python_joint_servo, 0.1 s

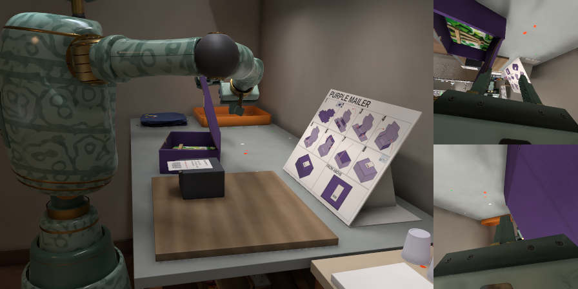R joints 105 58 -105 110 -71 43 -51, 503 -136 1020, 21 73 -65, -96 27 0, 0. L joints 99 38 -96 71 -61 76 -103, 579 114 1030, -6 -77 -63, 98 -15 10, 59. Torso joints 308. Base. Camera -116 -1203 1237, 45 85 -26, 89 -47 1
right.servo_j([1.839, 1.017, -1.833, 1.920, -1.238, 0.745, -0.887])
right.gripper.move(0.000)
left.servo_j([1.721, 0.656, -1.668, 1.247, -1.063, 1.320, -1.796])
left.gripper.move(0.059)
torso.move(0.308)
base.move(0.000, 0.000, 0.000)

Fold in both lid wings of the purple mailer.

right.servo_j([1.846, 1.020, -1.833, 1.928, -1.242, 0.747, -0.880])
left.servo_j([1.730, 0.580, -1.694, 1.254, -1.078, 1.388, -1.789])
left.gripper.move(0.060)
base.move(0.000, 0.000, -0.001)
